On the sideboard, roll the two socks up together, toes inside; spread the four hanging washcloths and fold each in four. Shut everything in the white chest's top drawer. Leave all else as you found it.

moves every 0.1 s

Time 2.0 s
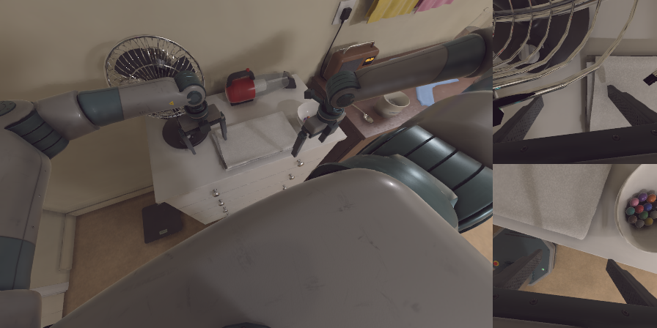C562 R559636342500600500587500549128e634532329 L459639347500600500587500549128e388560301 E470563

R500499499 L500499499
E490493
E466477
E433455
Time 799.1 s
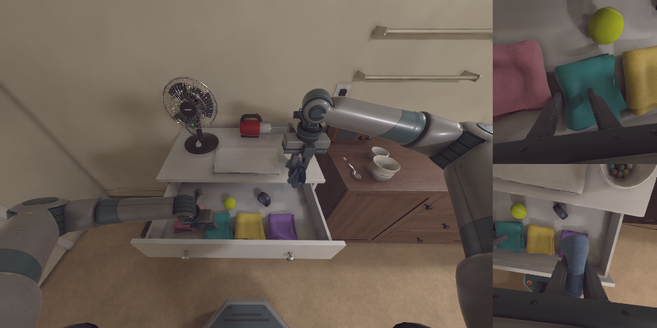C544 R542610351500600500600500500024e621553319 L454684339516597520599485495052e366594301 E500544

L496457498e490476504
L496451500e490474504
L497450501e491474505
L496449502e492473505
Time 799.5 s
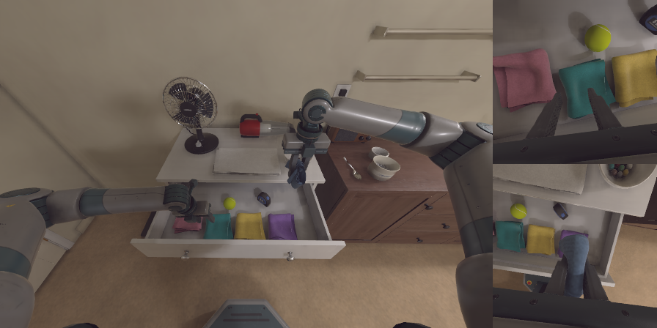C544 R542610351500600500600500500024e621553319 L453668339516597520599484495052e362585303 E500544

L496450502e493473505
L496450502e492472504
L494450503500500501500
L491451504499500503500
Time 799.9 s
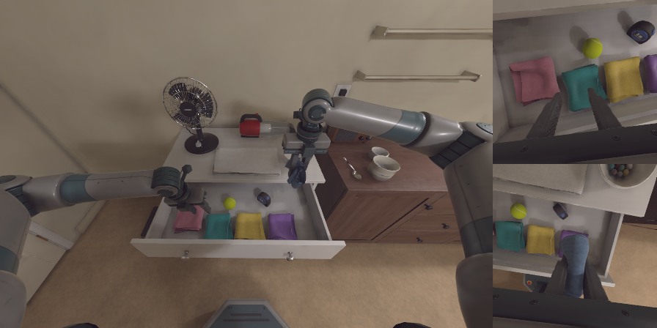C544 R542610351500600500600500500024e621553319 L451650340516597520599485495052e359575304 E500544

L487452506498500505500
L483453507497499506500
L481454509497499507500
L480454509497499508500
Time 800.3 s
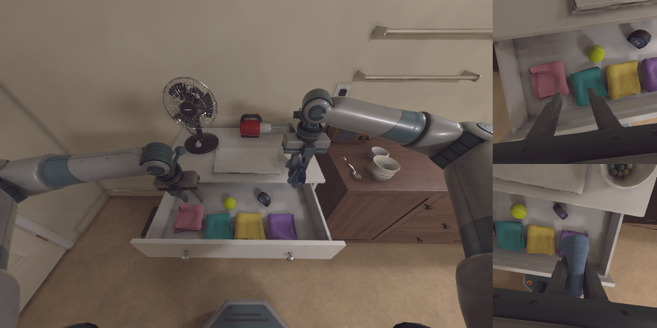C544 R542610351500600500600500500024e621553319 L445633343509598518600491496052e358564306 E500544

L481455508497499508500e502468508
L484463506497499506500
L488472505498499505500
L493484502
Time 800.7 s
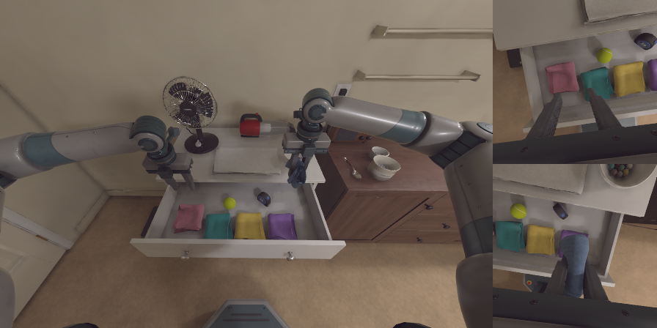C544 R542610351500600500600500500024e621553319 L439619346502599515600499497052e358554307 E500544

hold
hold
hold
R503504500
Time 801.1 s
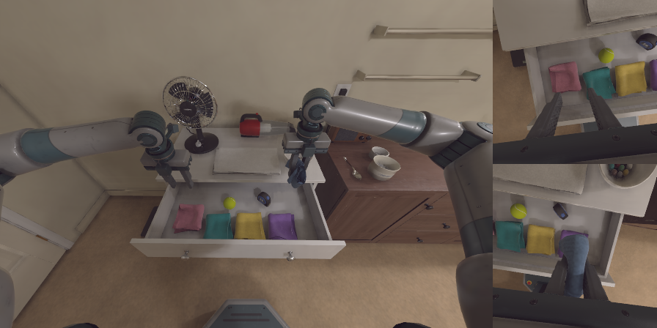C544 R542610351500600500600500500024e621553319 L439617347500599514600500498052e359553308 E500544

R506509502501500499500
R509516504502500499500
R511521506502500499500
R512524507502501499500
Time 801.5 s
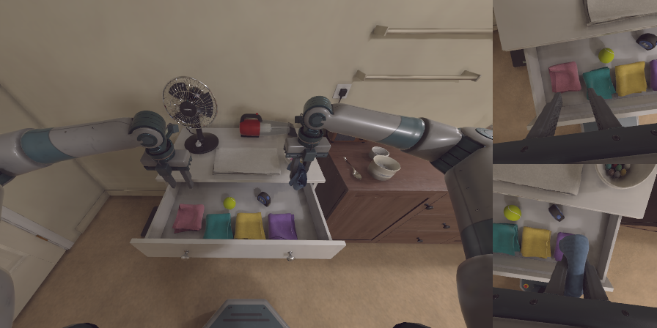C544 R546616353501600502600499500024e622556318 L439617347500599514600500498052e359553308 E500544

R512524507503501498500
R512524507
R513524507503500498500
R513524507
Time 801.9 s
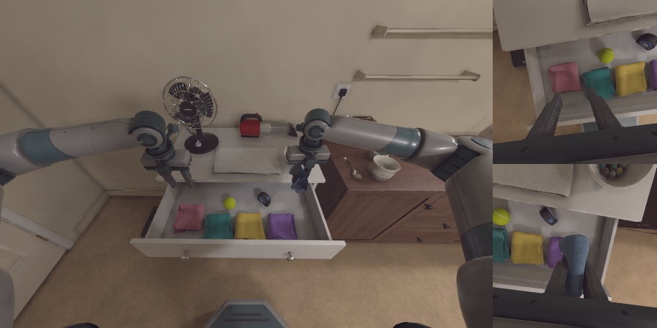C544 R550626356503600504600497499024e624560316 L439617347500599514600500498052e359553308 E500544

R512524507503500499500
R512524507503501499500
R512524507503501498500
R513524507e503507496
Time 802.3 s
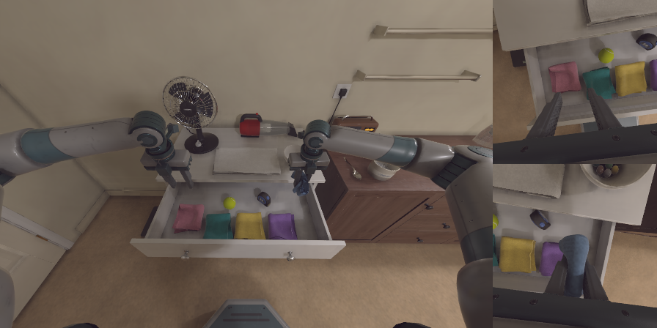C544 R554635359505600507600495498024e626565313 L439617347500599514600500498052e359553308 E500544

R513524507503500498500e502509496
R512524507503500498500e502509496
R511525506503500498500
R509525505
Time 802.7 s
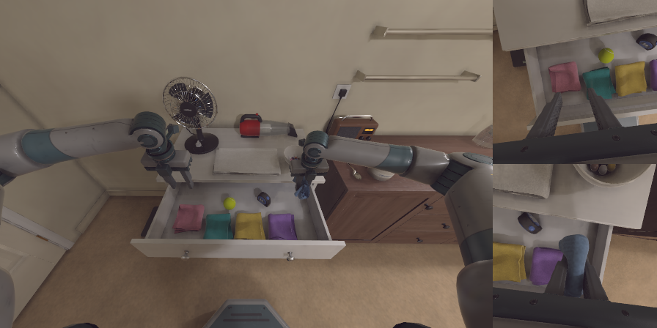C544 R558643361507599510600493498024e627568312 L439618347500599514600500498052e359554308 E500544

R508526504502500498500
R506527502502500498500
R504526502502500498500
R504527502501501498500
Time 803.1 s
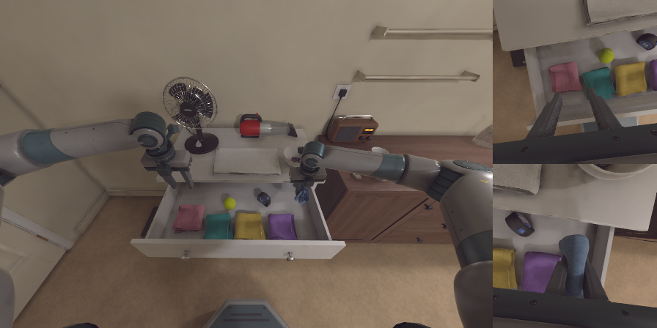C544 R561655363509599511600491497024e626573311 L439618347500599514600500498052e359554308 E500544

R503527502501501498500
R504528501502500497500
R504527501502500497500
R503527501e492513502
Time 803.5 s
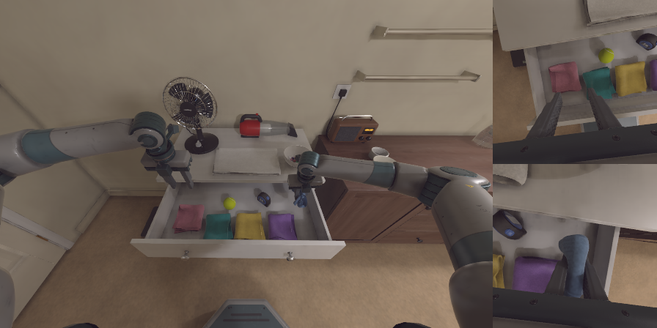C544 R562665363513598513599488496024e624579311 L439618347500599514600500498052e359554308 E500544

R503526503501500498500e492511503
R502526505e491512503
R501526507e490513503
R500526508e489514503
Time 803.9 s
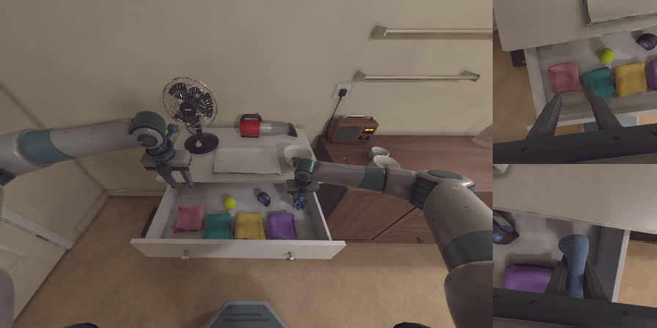C544 R563675366514598513599486496024e621583312 L439617347500599514600500498052e359553308 E500544

R500526508501500500500e488514503
R500527506e489514502
R500526505
R500521504
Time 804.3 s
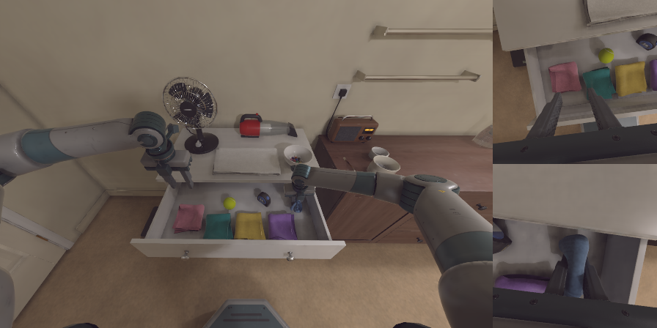C544 R563684368514598513599486496024e618588312 L439618347500599514600500498052e359553308 E500544

R500515502
R500508501
hold
hold
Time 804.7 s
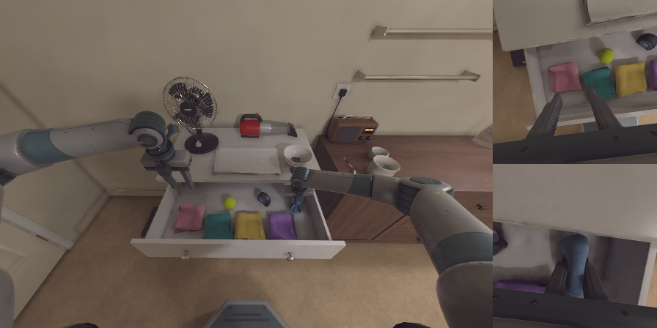C544 R563688369514598514599486496024e616590312 L439618347500599514600500498052e359553308 E500544

hold
R500499499500500500540
hold
hold
hold
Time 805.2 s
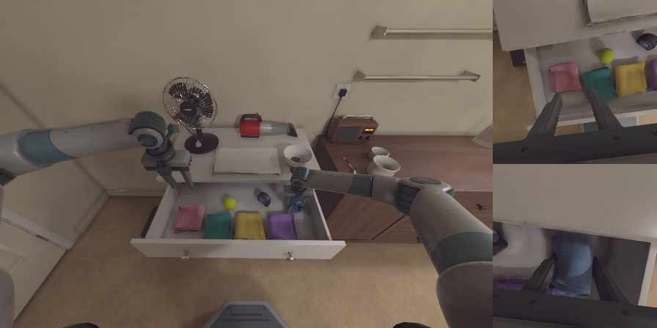C544 R563688369514598514599486496064e616590312 L439618347500599514600500498052e359553308 E500544

hold
hold
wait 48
R498499499500500500539
R496498499
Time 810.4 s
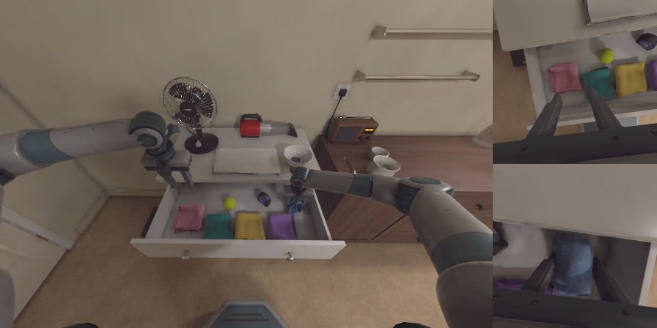C544 R562688369514598513599486496081e616590312 L439618347500599514600500498052e359553308 E500544

R494497499
R494497499
hold
hold
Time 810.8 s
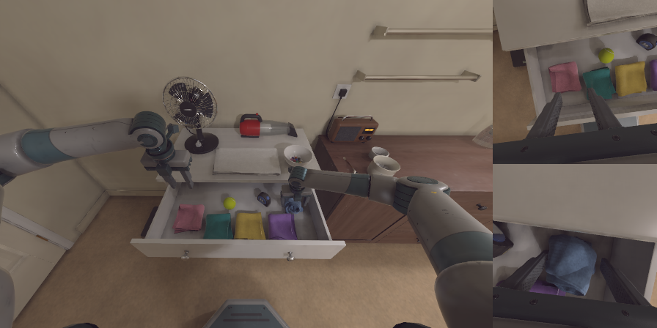C544 R561687369514598513599486496103e615590313 L439618347500599514600500498052e359553308 E500544

hold
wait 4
R496496499500500500511
R492493499
R490486498
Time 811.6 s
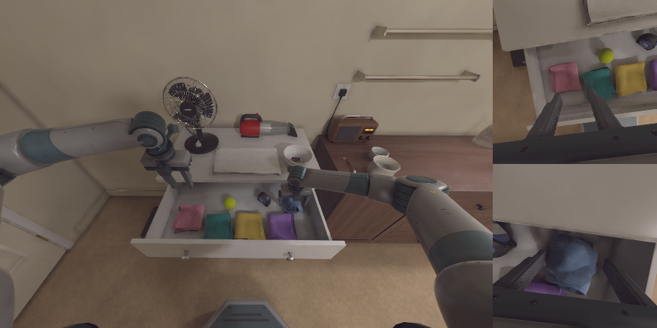C544 R559686369514598513599486496114e615590313 L439618347500599514600500498052e359553308 E500544

R492480497
R493476496
R495475496
R496475495
